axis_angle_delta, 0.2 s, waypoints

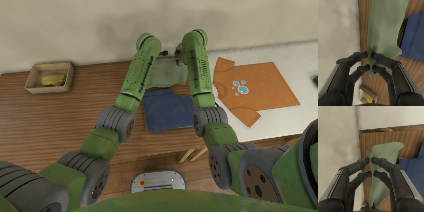R 711 -177 236, 53 4 -85, -85 -6 -53, 0, tips 18 -8 146, 18 8 146, -18 12 145, -18 -5 144. L 699 0 238, 53 4 -85, -85 -6 -53, 0, tips 18 4 145, 18 -12 145, -18 -7 145, -18 9 145. Base. Head -5 62. Camera 100 -7 856, 47 -4 -88, -9 -100 0

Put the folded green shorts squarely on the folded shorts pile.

right position: -0.8 -0.1 -1.8; rotation: -0.02 -1.00 0.00 0.4; gripper: 0.0; thumb: 0.0 2.7 -1.6; index: 0.0 -3.7 -2.6; middle: 0.0 -3.3 -2.1; ring: 0.0 3.1 -2.1
left position: -0.8 0.0 -1.9; rotation: -0.64 -0.76 0.03 0.3; gripper: 0.0; thumb: 0.0 -2.3 -1.4; index: 0.0 3.5 -2.2; middle: 0.0 3.6 -2.4; ring: 0.0 -3.6 -2.4
base: 0.0 0.0 0.0
